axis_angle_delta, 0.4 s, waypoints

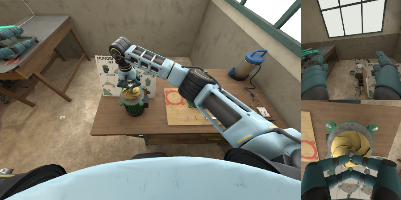R 498 79 234, 0 0 -100, 0 100 0, 3, tips 19 -10 109, 19 9 109, -19 6 108, -19 -6 108. L 477 426 527, 100 4 -7, 3 -99 -14, 112, tips 19 66 131, 19 -66 131, -19 -66 131, -19 66 131. Base. Camera 124 -4 675, 53 -4 -85, -8 -100 0

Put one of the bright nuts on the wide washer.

right position: -0.8 1.5 0.0; rotation: 0.00 0.00 1.00 46.8; gripper: 1.0; thumb: 0.0 -0.3 0.0; index: 0.0 0.3 0.0; middle: 0.0 0.3 0.0; ring: 0.0 -0.3 0.0
left position: -0.1 0.0 0.0; index: 0.0 0.0 0.0; middle: 0.0 0.0 0.0
base: 0.0 0.0 0.0
